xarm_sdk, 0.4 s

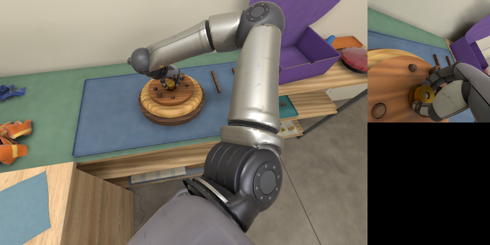R 452 -329 118, 0 0 -100, 0 -100 0, 26, tips 13 19 104, 18 57 105, 3 58 105, -10 54 103. Base. Head -45 61. Camera 97 -48 608, 34 -35 -87, -71 -70 0
arm.set_servo_cartesian([452.2, -328.5, 117.7, 180.0, -0.1, -0.1])
arm.set_gripper_position(275)
arm.move_thumb(12.5, 19.3, 104.1)
arm.move_index(18.1, 57.5, 104.8)
arm.move_middle(3.1, 58.4, 105.1)
arm.move_ring(-10.2, 53.7, 102.6)
base.move(0.0, 0.0, 0.0)
head.move(-45.2, 60.8)

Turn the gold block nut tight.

arm.set_servo_cartesian([450.9, -330.0, 117.5, 180.3, -0.1, -62.8])
arm.set_gripper_position(119)
arm.move_thumb(13.0, 34.6, 100.1)
arm.move_index(17.5, 50.5, 103.1)
arm.move_middle(3.4, 52.9, 103.4)
arm.move_ring(-10.3, 53.6, 102.6)
head.move(-45.1, 60.8)
